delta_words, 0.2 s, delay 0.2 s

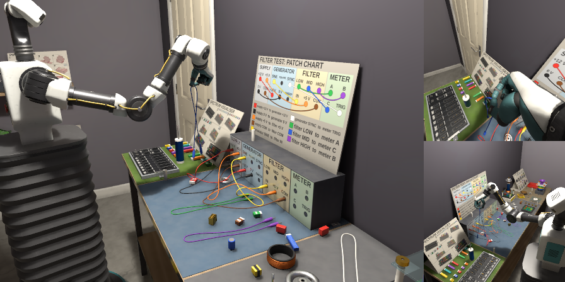R -82 217 1403, -39 88 28, 54 -3 84, 0, tips 18 37 107, 20 50 108, 7 44 68, -10 41 60, -21 40 55. Base. Camera 637, -1 32 95, 100 3 0

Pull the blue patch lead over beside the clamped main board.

R near 1t499503499i500497498m500500499r500500500l500500500 B500500500
